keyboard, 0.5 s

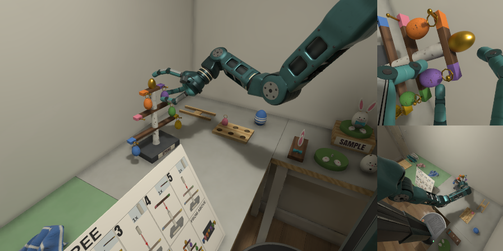R -88 361 829, -90 38 18, -3 -49 87, 74, tips 0 -32 152, 62 36 153, -28 16 153. Base. Camera 617, 1 53 85, 100 -1 0

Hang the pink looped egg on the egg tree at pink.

> d36 r7 s6
